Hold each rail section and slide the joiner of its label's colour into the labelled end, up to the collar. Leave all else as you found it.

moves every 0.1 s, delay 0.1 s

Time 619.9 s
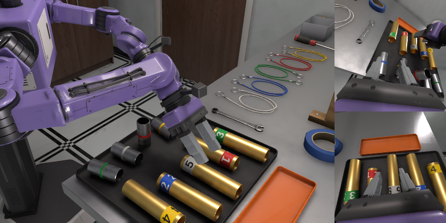C534 R527620380553572455440493420048e422585370 L507619442558558442447472420048e444595552

R480503452503502497500 L497504508517500488500
R482503458503502497500 L498503506514499491500
R486502468 L499502504509499494500
R491501481 L499501503505500497500
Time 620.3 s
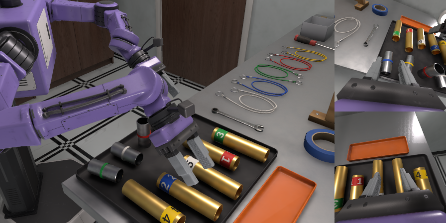C534 R521621366554572457439498421054e411593367 L506620444566559453445495417048e445590550

R496500491 L500500502
hold
hold
L500500500
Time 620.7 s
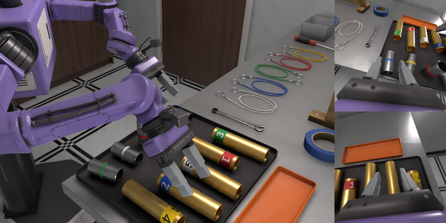C534 R519622361554572457439500421054e408595367 L506621445567559456445500417048e445588550

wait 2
R500503500500500499500 L500503499
R501507499 L501507499
R502514498 L503514498
R503520497 L504520497
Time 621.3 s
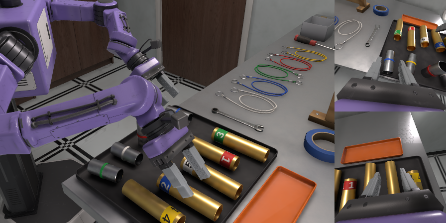C534 R519624360555572457438500421054e408595367 L507623445567559456445500416048e444589549

R503524497 L504523496
R504524497 L504524497
R503520497 L503519498
R502514498 L503514499
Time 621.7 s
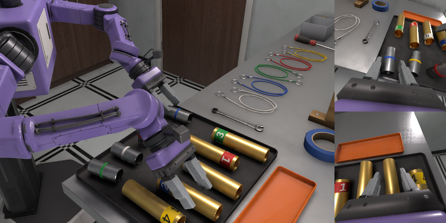C534 R521631359555572457438500421054e408595367 L508630444567560456445500416048e444593547

R501508499 L501508499
hold
hold
hold
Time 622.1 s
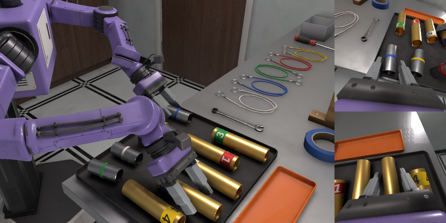C534 R521633359555572457439500421054e408595367 L508632443567559456445500416048e444594547

R500500501501500500460 L500500501500500500460
R500500501501500500460 L500500501500500500460
R500500500500500500460 L500500501500500500461
R499500500500500500490
R499500500500500500490
R500500500500500500490
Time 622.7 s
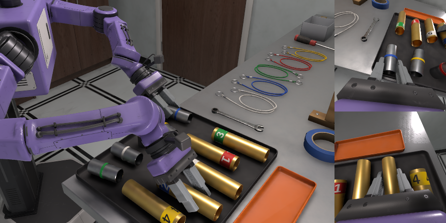C534 R521633359555572458439501421037e408595367 L508632443567559455445500417035e444594547

hold
hold
L500500500
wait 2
R500494500 L500493500
R500488500 L500485500
R500475502 L500468500
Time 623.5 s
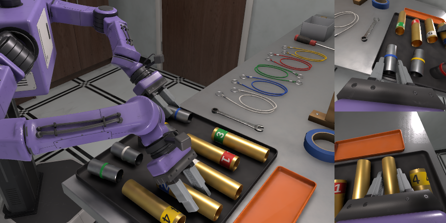C534 R521633359555572458439500421037e408596367 L508632443567560456445500416035e444594547

R500466505 L499455500498500501500
R503465514499499501500 L498447500495500503500
R508471525498499502500 L498448499490500506500
R513481539496499503500 L498458499485500510500
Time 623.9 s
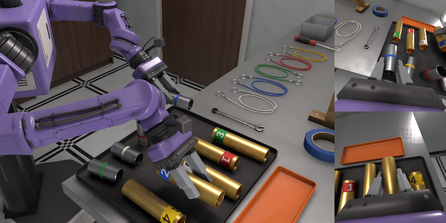C534 R521623361555572458439500421037e409594367 L508618443566560454445496417035e444588548

R517490552495499504500 L498470498482501512500
R520495560495498504500 L498482498480501514500
R521497564495498504500 L497491498479501514500
R521497566496498504500 L498503499479501514500
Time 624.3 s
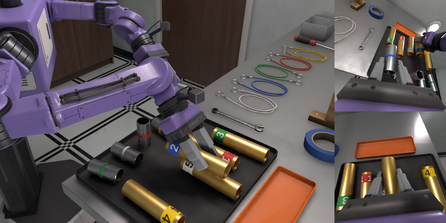C534 R527620378553572454440493420037e419587369 L507608442557558442447472420035e445588551

R521497567496498504500 L497514498479501514500
R522497567496498504500 L498522499481500513500
R521497565495498503500 L498525499483500511500
R519498559496499503500 L498520499488500508500
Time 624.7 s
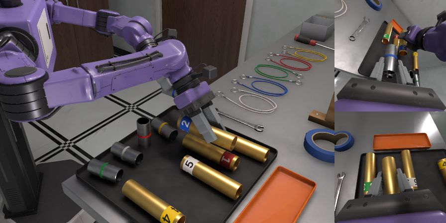C534 R535619400550572452442486420037e436576377 L507613442548551429453446430035e444599554

R515497550496499503500e536486534 L499512500
R511498536 L498505500
R506498523498499502500
R503499511 L499500499499500500500
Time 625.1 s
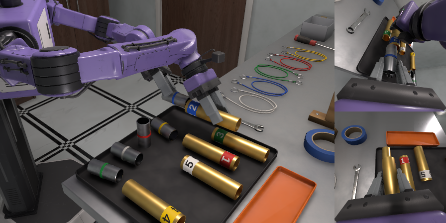C534 R540619416548571449444481420037e449570389 L507617442545548425456438435035e442606556

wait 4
L499500501
hold
R499498501
hold
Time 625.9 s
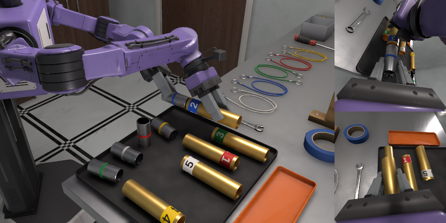C534 R540619417548571449444480420037e451570391 L506617441545547424456438435035e442607556

hold
hold
hold
L500498500500501500500
L500497500500502500500
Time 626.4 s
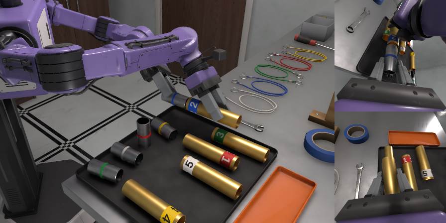C534 R540618417548571449444480420037e451570391 L506617441545547424456438435035e442607556

L501497499
L503498498500502500500
L504499497
L505499497
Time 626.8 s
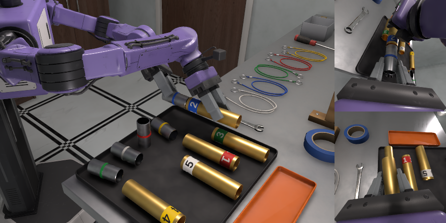C534 R540618418548571449444480420037e451570391 L507617441543548423455438436035e442606555

L505499496500500500500
L506499496
L506499496
L505499496
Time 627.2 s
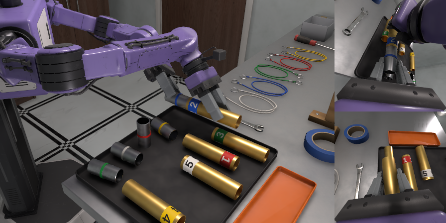C534 R540618417548571449444480420037e451570391 L509617440543548424455438436035e442605553

L505499497
L505499496
L505499496
L505499496
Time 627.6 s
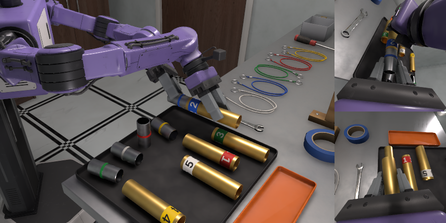C534 R540618417548571449444480420037e451570391 L511617438543548423455438436035e442604550

L505499496
L505499496
L505499496
L505499496
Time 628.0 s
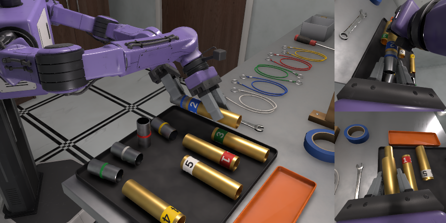C534 R540618417548571449444480420037e451570391 L513617437543548424455438436035e442603548

L505499496
L505499496
L505499497
L505499497
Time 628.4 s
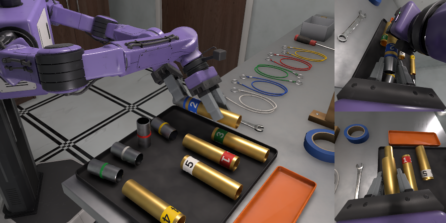C534 R540618417548571449444480420037e451570391 L515617436543548424455438436035e442603545

hold
hold
L502499499
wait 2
R499499500 L499499501
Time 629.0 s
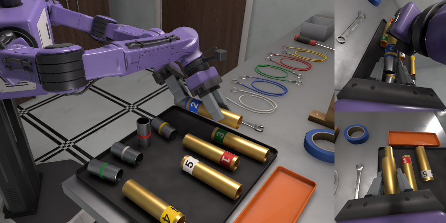C534 R541618417548571449444480420037e451570391 L516617435543548423455438436035e442602543

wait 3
R500499500
hold
L500499501500500500517
hold
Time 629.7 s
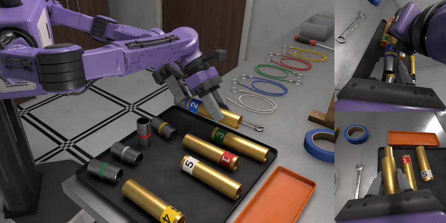C534 R541618417548571449444480420037e451570391 L515617435543548423455438436035e442602544

hold
L500500500
hold
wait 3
L499498502
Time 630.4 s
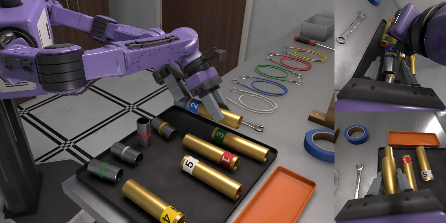C534 R541618417548571449444480420037e451570391 L516617435543548423455438436052e442602543

R499499499 L497496506
R497499494501500500500 L493492512
R494500485502501499500 L487488521501501499500
R489500473503501498500 L483486526503503497500
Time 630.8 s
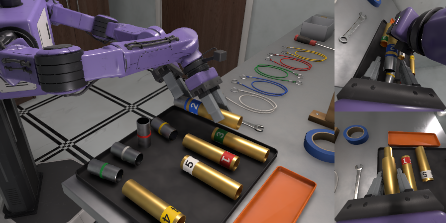C534 R541618416548571449444480420037e450570391 L514615437543548423455438436052e442602546

R484501458504502497500 L482488528506507494500
R480501447504502497500 L481492527509511491500
R478502439505502497500 L481496525511514488500
R477503436505502497500 L481499525513516487500
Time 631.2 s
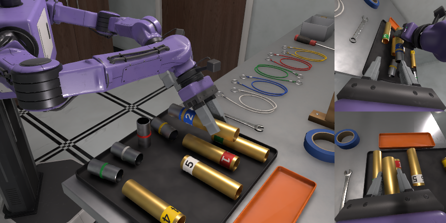C534 R536619402550571451442486420037e442574382 L509612446540550424446446436052e444601557

R477503435505502496500 L481500526513517486500
R477502435504503496500 L481500526514517486500
R477502436504503496500 L481501526514517486500
R478502440504503497500 L481501526514517486500
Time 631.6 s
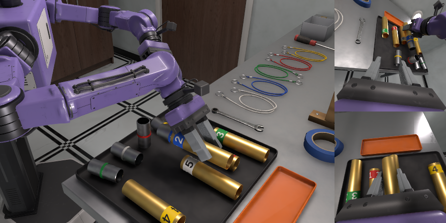C534 R527620377553572454439494421037e421586370 L502612456535556425425469442052e444597570

R481504448504502497500 L481502526513517486500
R485506460503502497500 L482501526513517486500
R490511474502501498500 L484501523513516487500
R494516486 L487500519511514489500
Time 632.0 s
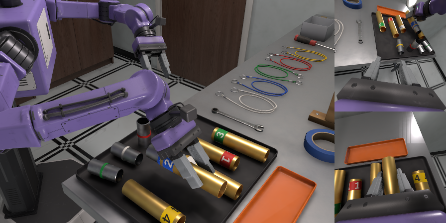C534 R522622363554572456438499422037e413592368 L497612463531561427413487452052e443594576

R497523494501500500500 L491501513508510492500
R499526498 L494500508505506495500
R499524500
R499518501
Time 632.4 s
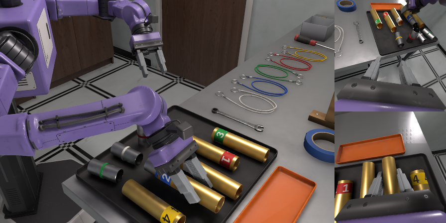C534 R522631360554572456438499422037e409594367 L494612467529565430408500462052e442591581

R499510501
hold
hold
R500500500500500500517
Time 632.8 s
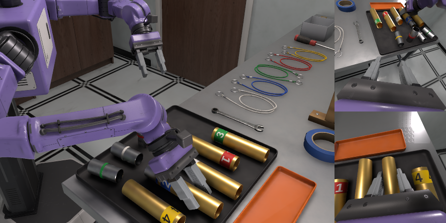C534 R522633361554572456438500422037e409595367 L493612468529566430407500462052e442591581

hold
hold
hold
hold
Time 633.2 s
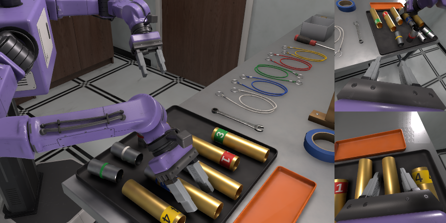C534 R522633361554572456438500422054e409594367 L493612468529565430407500462052e442591581

hold
R499494501
R499487501
R499475501
R497467503500498500500
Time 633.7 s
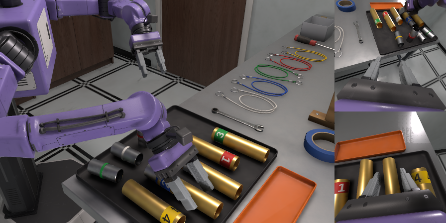C534 R521630361554572456438500422054e409594367 L493612468529565430407500462052e442591581

R493464510500493499500
R486468518500488499500
R477474529500483499500
R469478537500479499500e465519501
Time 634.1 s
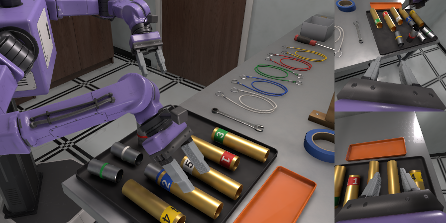C534 R519620364558571461445500417054e407596367 L493612468529565430407500462052e442591581

R463482544500476498500e461521504
R460484548500475498500
R459486549500474498500
R458488550500474499500
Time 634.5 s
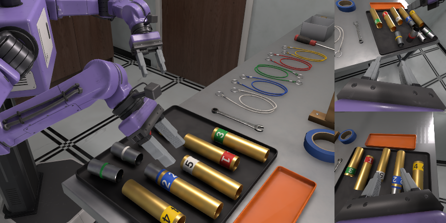C534 R507614379568570478469501405054e395603368 L493612468529565430407500462052e442591581

R458491550500474499500
R458493550500474499500
R460496547501474499500
R464499542501474499503
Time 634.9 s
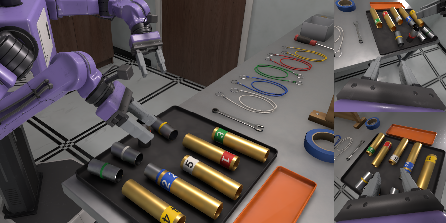C534 R493611395573568499498501400054e383610372 L493612468529565430407500462052e442591581

R472504534501474499500
R481507525501474498500
R489511517501474498500
R494513510501474498500
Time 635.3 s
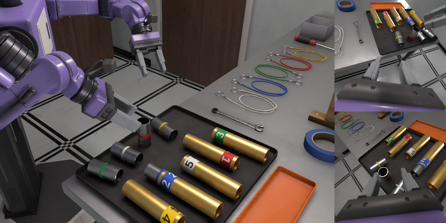C534 R483612406571567520527501404057e374616377 L493612468529565430407500462052e442591581

R497513506500475499500
R498511504500477499500
R498508504500482499500
R499505503500488499500
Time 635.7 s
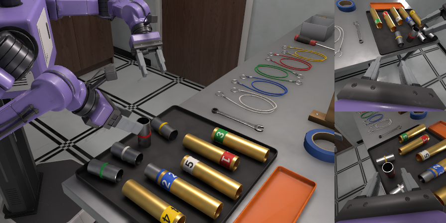C534 R482616408564566539552500415057e373618379 L493612468529565430407500462052e442591581

hold
R499501501500497500500
R499500500
hold
